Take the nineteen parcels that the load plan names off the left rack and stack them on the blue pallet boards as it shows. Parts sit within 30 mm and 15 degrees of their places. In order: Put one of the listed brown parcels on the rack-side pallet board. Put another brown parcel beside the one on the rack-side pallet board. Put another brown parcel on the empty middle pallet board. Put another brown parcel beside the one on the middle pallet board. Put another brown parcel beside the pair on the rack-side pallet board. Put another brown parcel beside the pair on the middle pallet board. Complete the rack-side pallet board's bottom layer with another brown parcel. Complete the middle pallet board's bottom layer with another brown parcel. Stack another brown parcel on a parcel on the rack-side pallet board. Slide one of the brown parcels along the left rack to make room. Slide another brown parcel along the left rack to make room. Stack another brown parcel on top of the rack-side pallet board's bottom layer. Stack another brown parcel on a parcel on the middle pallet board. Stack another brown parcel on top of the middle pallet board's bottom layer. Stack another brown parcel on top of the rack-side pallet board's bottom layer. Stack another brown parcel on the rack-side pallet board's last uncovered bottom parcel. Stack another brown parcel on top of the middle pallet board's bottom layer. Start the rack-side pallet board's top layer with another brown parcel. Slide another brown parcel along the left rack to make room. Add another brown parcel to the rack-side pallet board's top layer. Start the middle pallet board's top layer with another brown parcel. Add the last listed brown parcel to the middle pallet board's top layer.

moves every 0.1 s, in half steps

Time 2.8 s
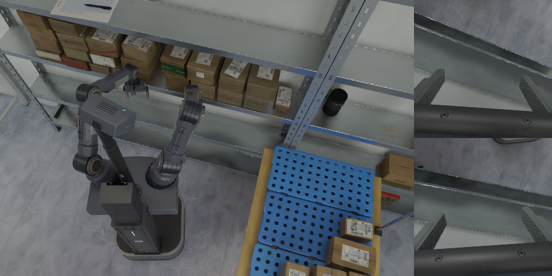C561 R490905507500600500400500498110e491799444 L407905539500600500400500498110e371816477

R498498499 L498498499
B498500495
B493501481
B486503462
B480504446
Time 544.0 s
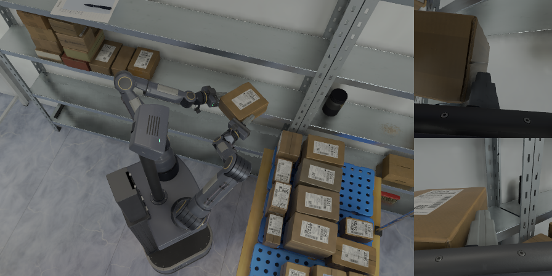C561 R568854476571496571571499429000e539801379 L535854509585534540455506589000e415802486

B509494485
B509494485
B507494487
B506495488
B506496490
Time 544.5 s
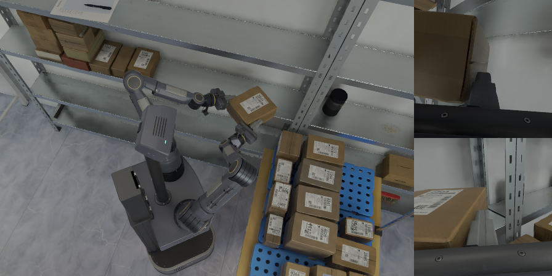C561 R579854469574496567567499425000e543801375 L547854504587534535460506592000e424802487

B505497492
B503497495
B502499497
B501499498
B501499497
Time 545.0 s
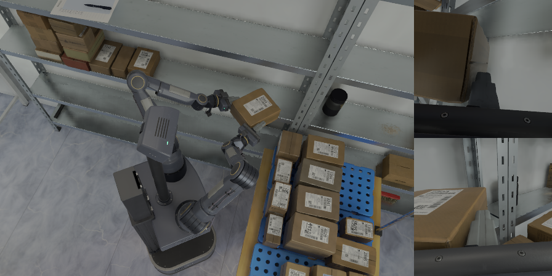C561 R582854466576496565565499424000e545801373 L551854502588534534462506592000e428802488

B502498496
B504497493
B506496491
B507495489
B507495487
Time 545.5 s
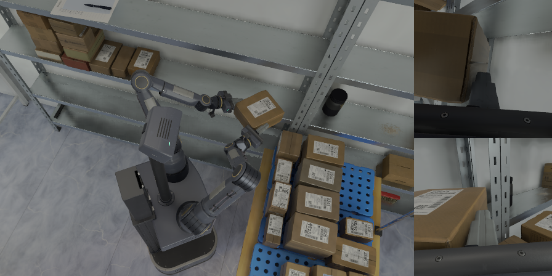C561 R586854463577496563563499423000e547801370 L557854499589534531464506593000e434802488

B508494486
B508494485
B509494485
B508494485
B508494486
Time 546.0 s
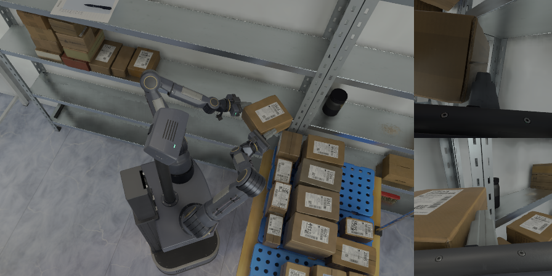C561 R595854455581496559559499419000e551801364 L568854492590534527469506595000e444802488

B508494486
B507495487
B506496489
B505497492
B504497494
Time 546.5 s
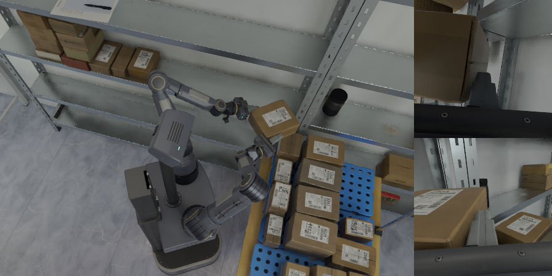C561 R602854449583496556556499417000e554801360 L576854487591534523473506596000e452802488

hold
B501499498
B502499496
B504497493
B504497494
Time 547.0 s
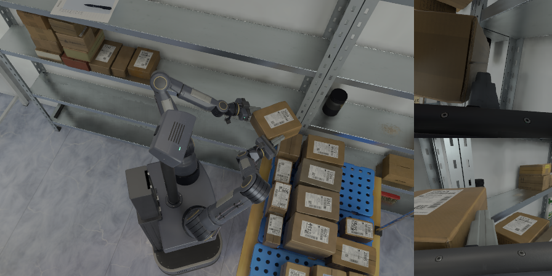C561 R604854446584496554554499416000e555801358 L579854485592534521475506597000e455802488

hold
hold
hold
hold
hold
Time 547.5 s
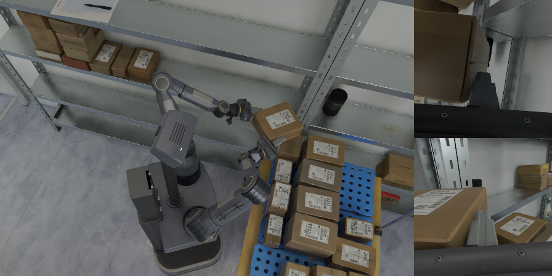C561 R605854445584496554554499416000e556801357 L580854484592534521475506597000e456802487

hold
hold
hold
R488494507502496497500 L523496463499514497500
R503498488501504498500 L544500453499522497500
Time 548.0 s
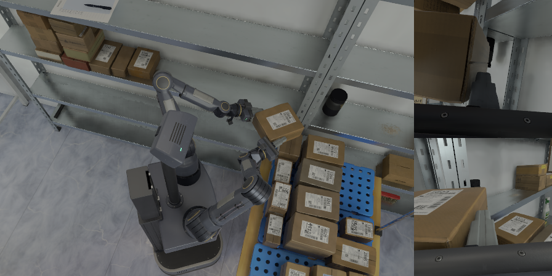C561 R607854443585496552552499415000e556801357 L582854483592534519478507597000e457803488

R521502469501510498500 L571502439498528499500
R534504458501514498500 L586504431498532499500
R540506452502518497500 L595506425499534497500
R541506451502520497500 L600508421499536497500
R546508451501522498500 L603510420500536500500
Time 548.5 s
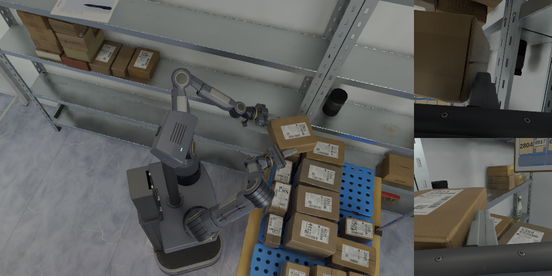C561 R620857428594496533533499406000e558803355 L604857472594534498500507600000e478807497

R549508456501522498500 L603510420500536500500
R555506470499520497500e516518516 L606510430498534499500
R560506483501518496500e517524524 L610510442497534498500
R563506492501518496500 L612510450498534499500
R564508495502518497500 L609508451498532499500
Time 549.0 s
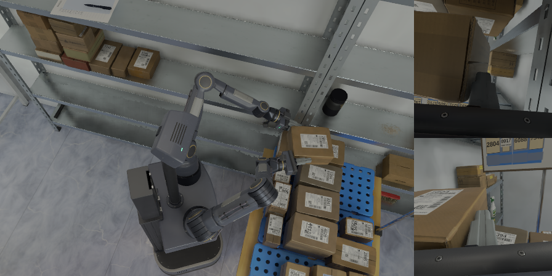C561 R635861419599496513513499401000e563807357 L629861465591534478521506598000e505814498

R566506496502520497500 L610506449498532499500
R566508496499518497500 L605508449498532499500
R560516500499516497500 L596518449498530499500
R552526502499512497500 L580530451498524499500
R532532507 L549536456496516499500
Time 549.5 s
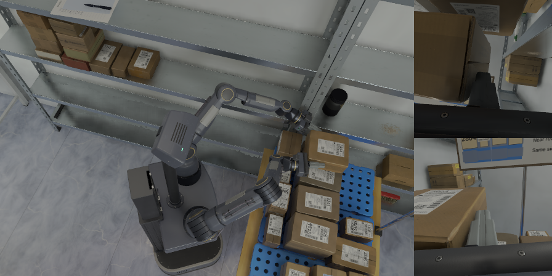C561 R653866414600496494494498400000e569818363 L656866460586534461539506592000e530823488

R518528510 L525534459
R503518514 L508520464
hold
hold
L494494469
hold
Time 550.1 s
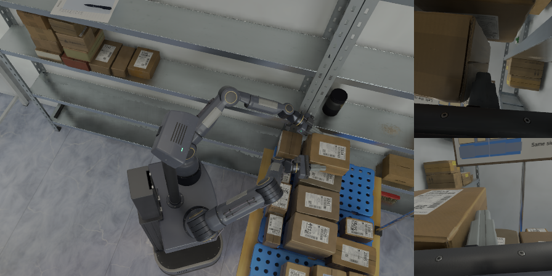C561 R656872413600496492492498400000e572822364 L660872459585534460541506591000e534829488

R497494522501496498500 L498498472497508501500
R497498525 L499500473
R500502529 L503506475498510499500
R499506530499496497500 L503510478
R497508529 L503512475496510499500
